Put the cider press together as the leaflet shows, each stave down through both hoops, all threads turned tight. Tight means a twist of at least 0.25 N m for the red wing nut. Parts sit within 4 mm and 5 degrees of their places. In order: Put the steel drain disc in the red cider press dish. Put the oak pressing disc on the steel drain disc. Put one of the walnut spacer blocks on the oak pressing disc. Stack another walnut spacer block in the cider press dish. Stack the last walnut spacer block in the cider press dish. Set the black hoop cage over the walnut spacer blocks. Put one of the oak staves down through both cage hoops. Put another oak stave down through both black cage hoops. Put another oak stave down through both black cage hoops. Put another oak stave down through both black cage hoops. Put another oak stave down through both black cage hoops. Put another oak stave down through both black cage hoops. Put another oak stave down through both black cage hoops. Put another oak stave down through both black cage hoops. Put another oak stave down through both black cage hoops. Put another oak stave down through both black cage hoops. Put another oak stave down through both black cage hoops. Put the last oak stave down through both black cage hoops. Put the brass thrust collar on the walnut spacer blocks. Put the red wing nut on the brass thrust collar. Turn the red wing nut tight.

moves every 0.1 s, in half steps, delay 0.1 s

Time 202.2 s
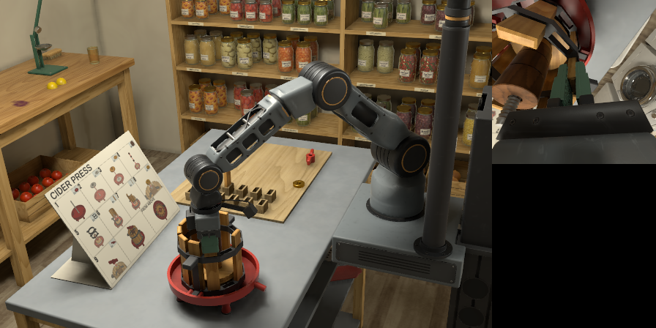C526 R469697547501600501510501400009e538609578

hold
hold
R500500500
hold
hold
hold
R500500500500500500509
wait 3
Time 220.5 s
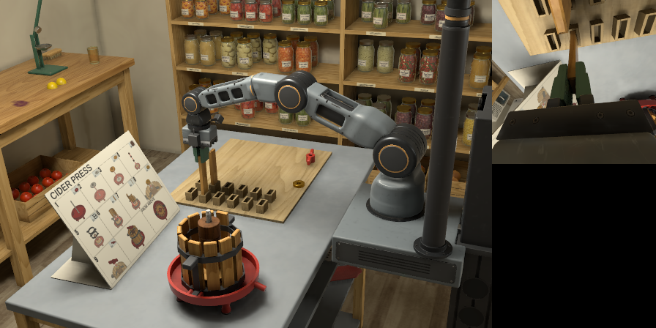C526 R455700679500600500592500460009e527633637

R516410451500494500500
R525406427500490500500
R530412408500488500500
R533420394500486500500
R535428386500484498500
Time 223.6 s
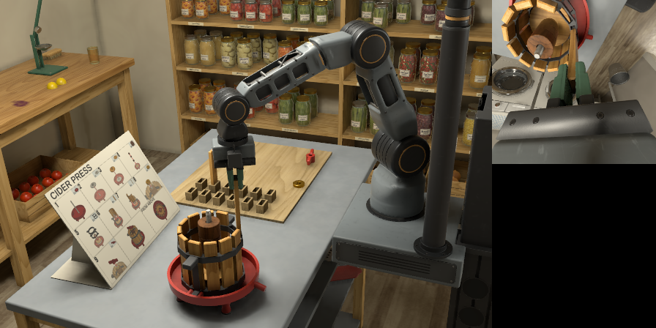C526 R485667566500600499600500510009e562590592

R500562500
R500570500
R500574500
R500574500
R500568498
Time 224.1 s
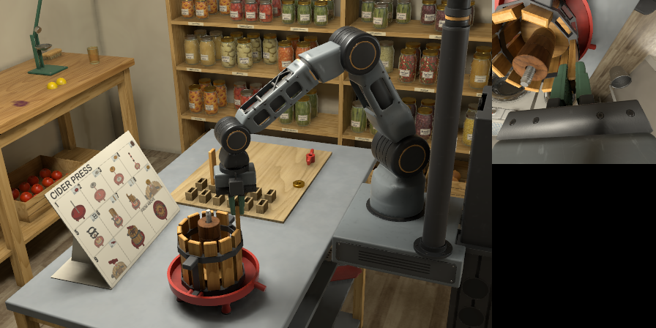C526 R485685566501600500600499510009e556593590

R500556498
R502546498
R500532500
R500520500
hold
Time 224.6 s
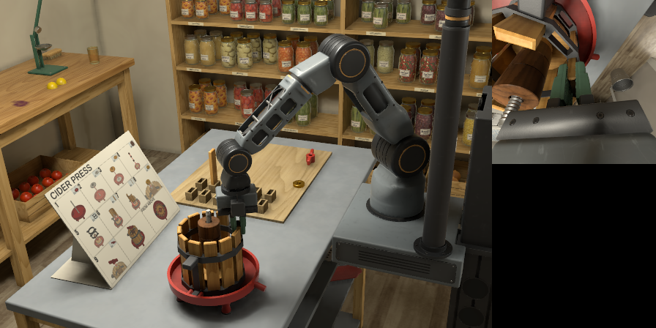C526 R485697566501600500600499510009e550597588

hold
R500500500
hold
hold
hold
R500500500500500500509
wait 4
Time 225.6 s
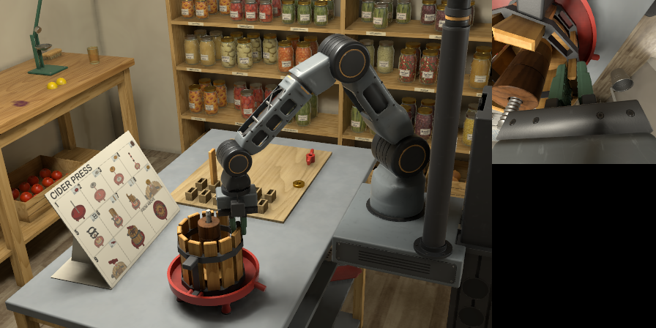C526 R485697566500600500600500510017e550597588

hold
hold
R500494500
R500484500
R498462508
R497438518
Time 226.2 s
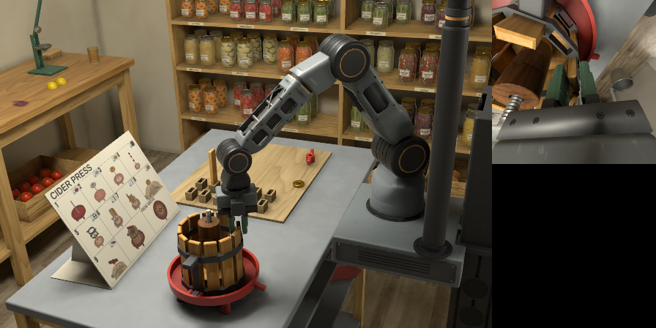C526 R485696566500600500600500510018e551596588

R492426542500502500500
R485428571500506500508
R481440597500510500500
R477456613502512500500
R478472621502512500500
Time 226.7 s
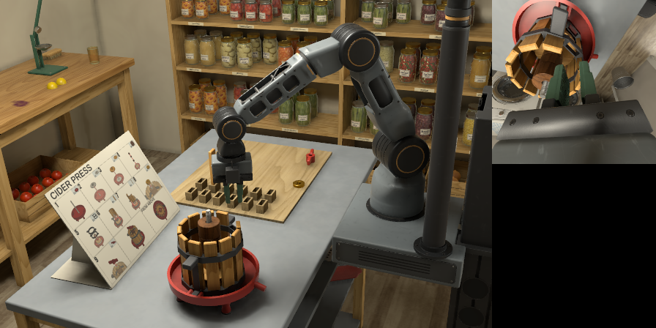C526 R482679580500600499600500506018e558592595

R476482625502514500500
R476490627502516500500
R476498629502516500500
R476504625502516500500
R476510625502516500500
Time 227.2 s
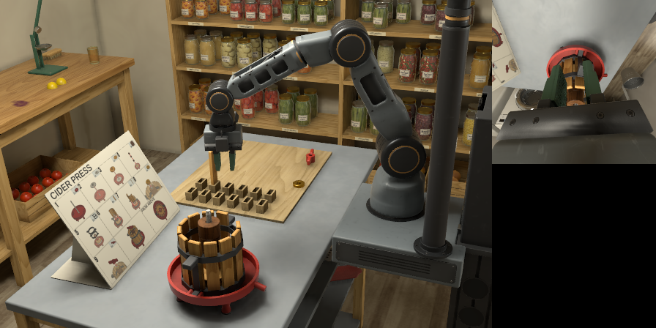C526 R477675612500600500600500493026e555593605

R476516627502518500500
R476520627500518500500
R476524627500516500500
R476528625500516500500
R476532623502516500500
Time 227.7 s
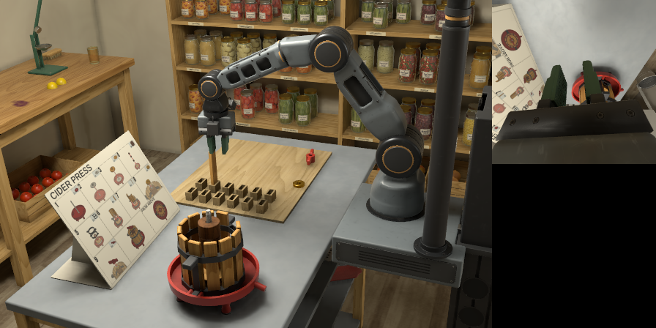C526 R471678645501600500598499478026e546600617

R476536623502516502500
R476542621500514502500
R476544619500514502500
R477548613500512500500
R479548605500508500500
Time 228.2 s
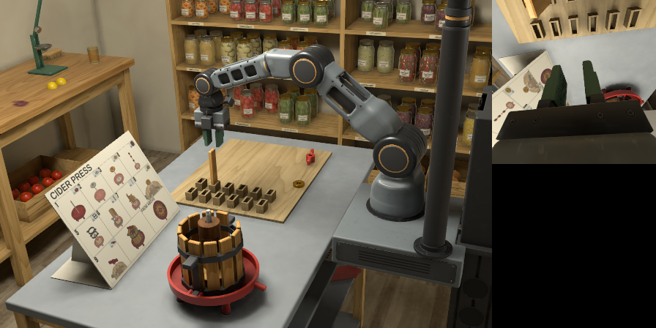C526 R466687677500600499594499465026e536617634

R484542581500506500500
R489532553
R493520526
R496508508502500502500
hold
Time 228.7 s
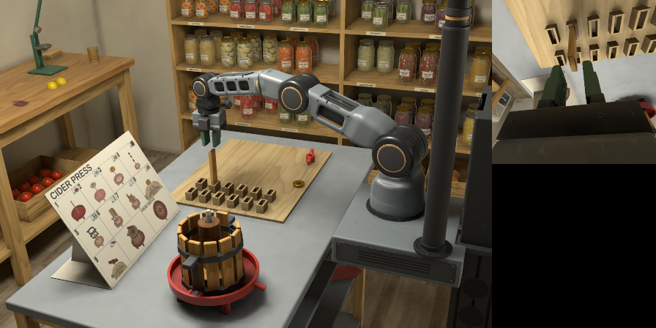C526 R463696695501600499592499461026e530638645

hold
R498506500
R498512500
R500524500500502500500
R500532500502502500500
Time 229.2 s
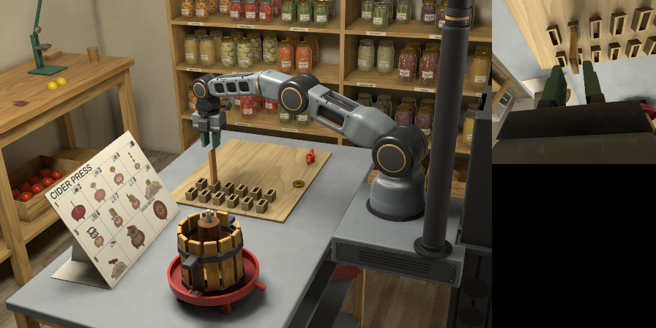C526 R462698695500600500592500461026e530638645

R500538500
R500536500
R500526500
R500514500500500500494
hold
